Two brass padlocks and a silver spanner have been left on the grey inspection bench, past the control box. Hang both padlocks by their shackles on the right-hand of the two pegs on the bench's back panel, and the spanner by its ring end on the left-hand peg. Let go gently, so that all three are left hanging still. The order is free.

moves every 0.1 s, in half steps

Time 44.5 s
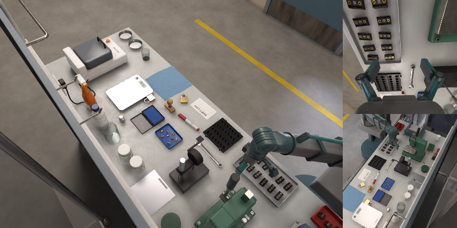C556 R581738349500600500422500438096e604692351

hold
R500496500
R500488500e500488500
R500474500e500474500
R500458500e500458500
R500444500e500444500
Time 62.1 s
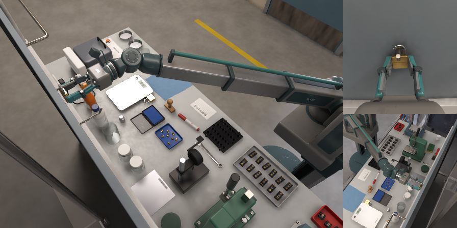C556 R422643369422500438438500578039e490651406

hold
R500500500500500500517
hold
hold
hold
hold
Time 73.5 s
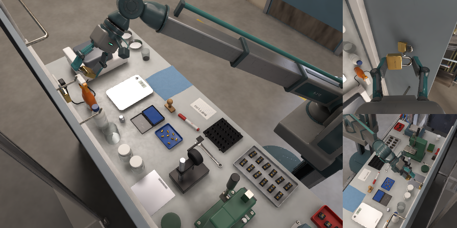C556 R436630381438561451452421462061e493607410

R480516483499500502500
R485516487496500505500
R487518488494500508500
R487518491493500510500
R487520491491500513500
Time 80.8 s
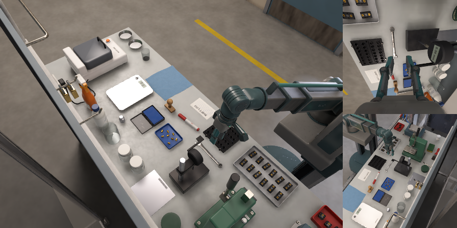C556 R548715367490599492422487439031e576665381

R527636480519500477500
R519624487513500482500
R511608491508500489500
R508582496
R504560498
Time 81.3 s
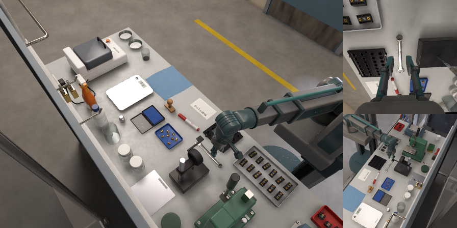C556 R551738365500600500421500438031e574686374

R503536500
R500518500
hold
hold
hold
R498516499
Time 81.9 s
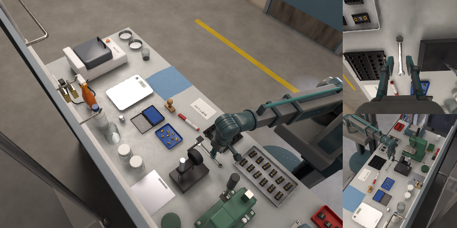C556 R551742365500600500421500438031e574689374

R497534500
R497552500
R497556500
R498552499
R498544499
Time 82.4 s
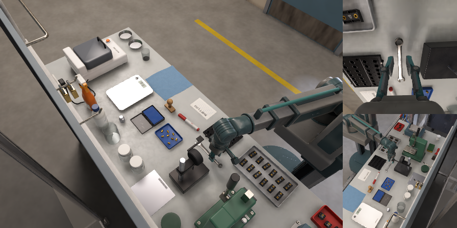C556 R551751365500600500421500438031e574697374

R500536500
R500528500
R500516500
R500508500
hold
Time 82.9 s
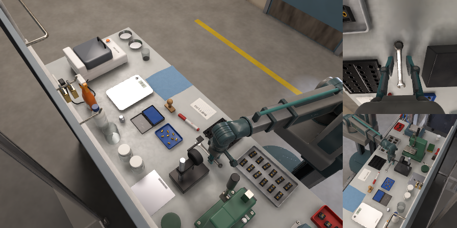C556 R551756365500600500421500438031e574702374

R500502500500500500469
R500500500
hold
hold
hold
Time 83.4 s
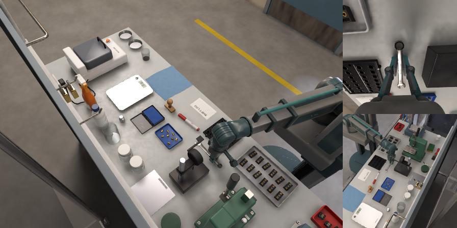C556 R551756365500600500421500438012e574702374

hold
hold
hold
hold
hold
R500480500
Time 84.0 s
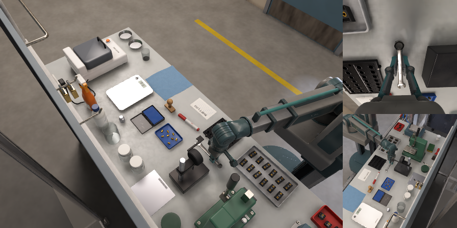C556 R551756365500600500421500438012e574702374

R500458500500502500500
R500428503500504500500
R499404504499508502500
R499384509495514506500
R499370512491522509500
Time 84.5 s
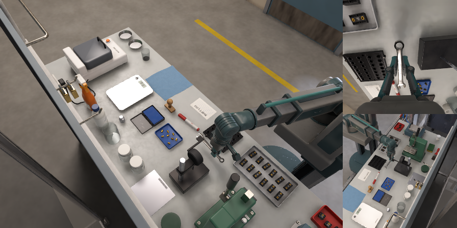C556 R551739366498600498418497443012e574689375

R500362517489528512500
R499358522486532512500
R497358528486536512500
R494360532483538513500
R490362535482540511500
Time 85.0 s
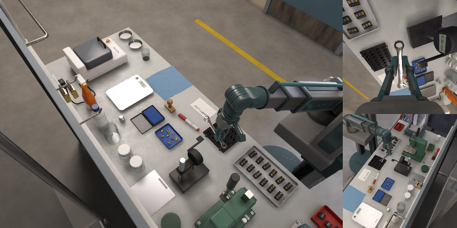C556 R550710371488599490408485465012e579666383

R487364538479542512500
R480366540479544512500
R473370540476544512500
R464374536475542511500
R452378532475542511500
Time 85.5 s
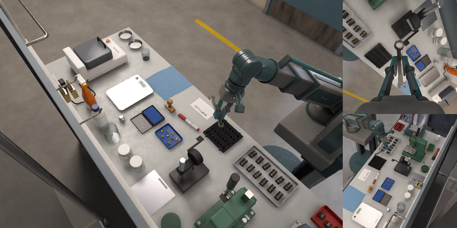C556 R545683378475595479403474497012e580644394

R440384525474542508500
R429392520472540507500
R417400509472540507500
R407408502471540506500
R398416490471538506500
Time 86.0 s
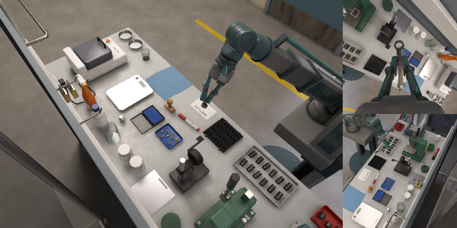C556 R529661381463588470409472530012e572627401

R391424483468538506500
R383430474466536505500
R379436466465536504500
R375440461466534502500
R373446457466534502500
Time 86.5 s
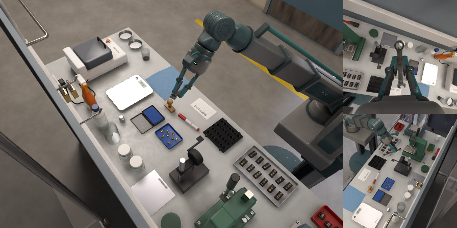C556 R505648375453579461421481558012e554617401

R372450451466532502500
R373454447467530501500
R374458442470526500500
R378460443473522500500
R391464445477518501500
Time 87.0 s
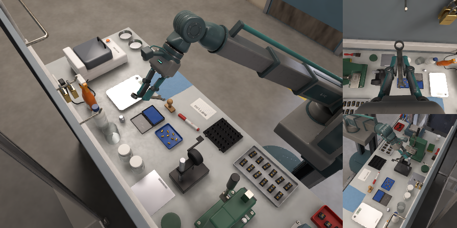C556 R479638364444570455434495575012e533612394

R408470450483514500500
R432478460489508502500
R455484470
R474490481
R485494489500500500500
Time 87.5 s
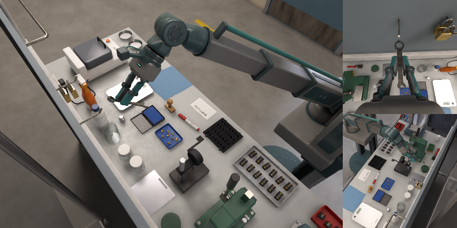C556 R467635357442567453437500578012e521609388

hold
hold
hold
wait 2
R491498491
R482500484
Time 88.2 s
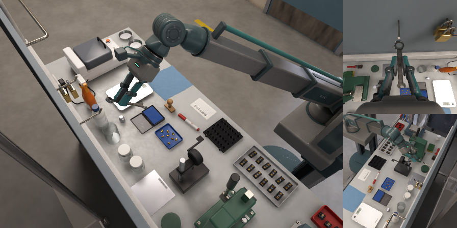C556 R466634356442567454437500578012e520609387

R474504478
R474512478
R480516483498500503500
R485518487495500506500
R488518489493500510500
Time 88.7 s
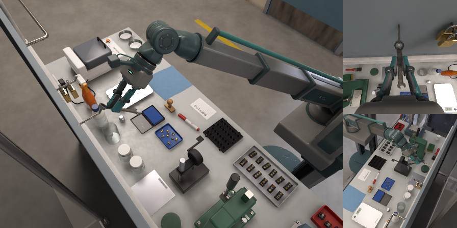C556 R461637352441565453437500578012e516611384

R487520491492500511500
R487520491491500513500
R487520491487500515500
R487518491483500520500
R485516489480500525500
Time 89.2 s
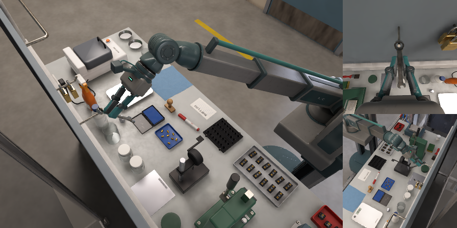C556 R458641350434554447437500578012e517620385

R487514488477500528500
R485516487476500529500
R485514487475500531500
R484510488475500531500
R481510486476500529500
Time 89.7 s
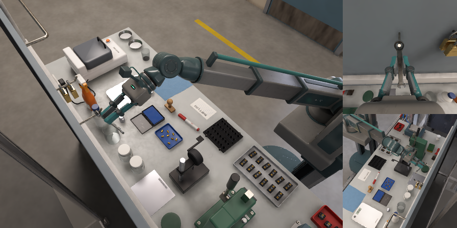C556 R455644347426529440437500578012e520636386

R479506485477500528500
R477508481477500528500
R475506480478500526500
R476508482482502521500
R481508486488502516500
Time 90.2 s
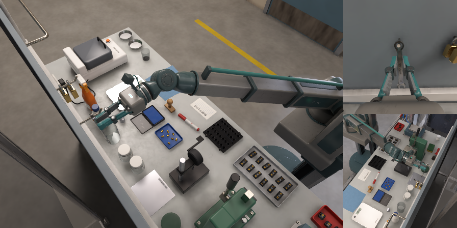C556 R450645344422506438437500578012e518649385

R489506492493500510500
R495504496496500505500
hold
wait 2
R500500500500500500520
hold
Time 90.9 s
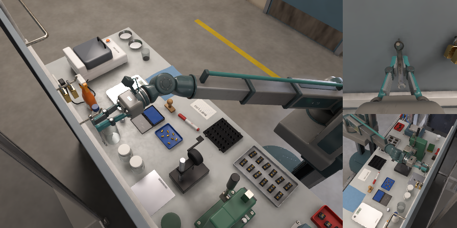C556 R449646343422503438438500578012e517653384

hold
hold
hold
hold
R508500506
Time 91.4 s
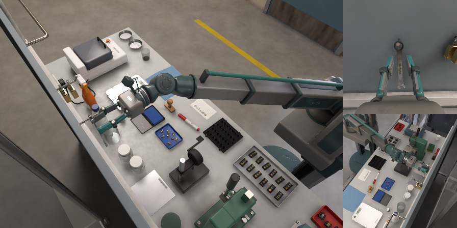C556 R449646343422503438438500578032e517653384

R523500517
R541500532500500500519
R556500546
R570500556500500500540
R580500563500500500540
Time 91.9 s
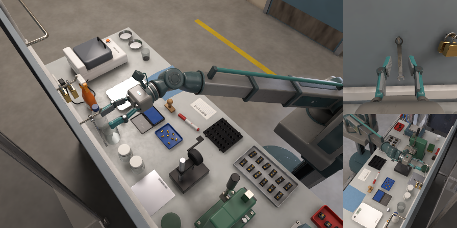C556 R457646350422503438438500578047e525653390

R582500565500500500540
R575500560500500500535
R562500550
R550500539
R534500528
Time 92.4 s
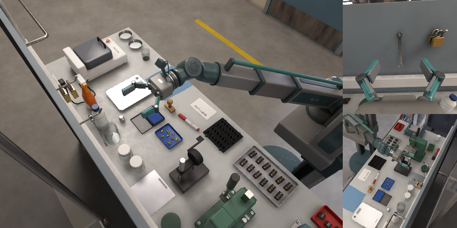C556 R472646361422503438438500578095e540654400

hold
R507500508
hold
hold
hold
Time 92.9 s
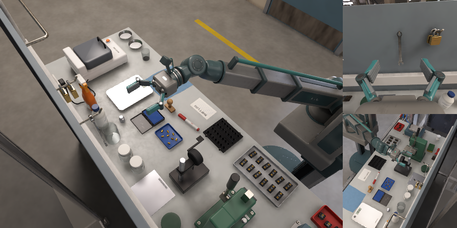C556 R475646363422503438438500578095e542654402

hold
hold
hold
hold
hold
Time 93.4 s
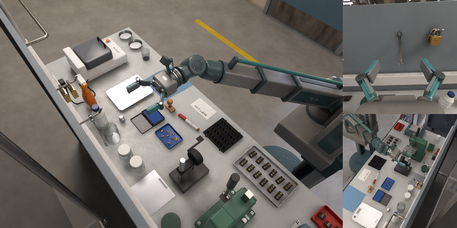C556 R475646363422503438438500578095e542654402

done
